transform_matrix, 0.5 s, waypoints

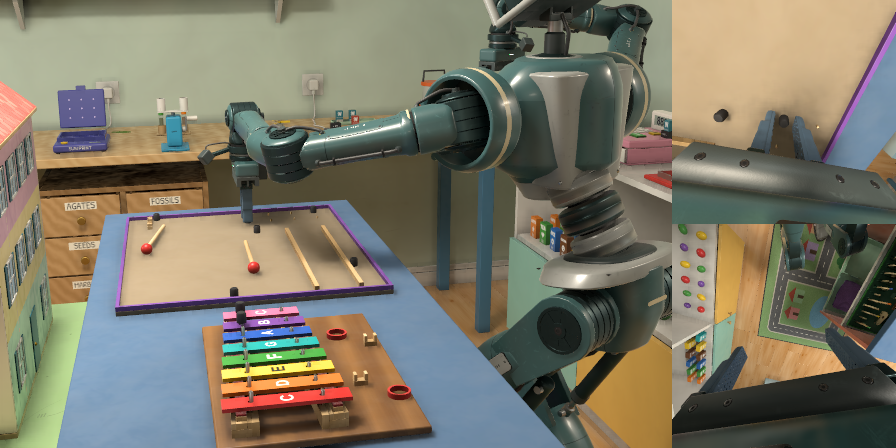R 340 -241 228, 0 0 -100, 0 100 0, 110. L 549 339 26, 1 0 -100, 86 -50 1, 26. Base. Camera -964 1407 505, 73 -63 -26, -66 -75 -2
right matrix: -1.000 0.000 0.000 0.340 0.000 1.000 0.000 -0.241 0.000 0.000 -1.000 0.228; gripper: 0.110
left matrix: 0.504 0.864 0.007 0.549 0.864 -0.504 0.001 0.339 0.005 0.006 -1.000 0.026; gripper: 0.026
base: 0.000 0.000 0.000

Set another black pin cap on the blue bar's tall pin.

right matrix: -1.000 0.000 0.000 0.339 0.000 1.000 0.000 -0.242 0.000 0.000 -1.000 0.228
left matrix: 0.512 0.859 -0.003 0.549 0.859 -0.512 -0.002 0.339 -0.003 -0.001 -1.000 0.025; gripper: 0.000
base: 0.001 0.000 0.000
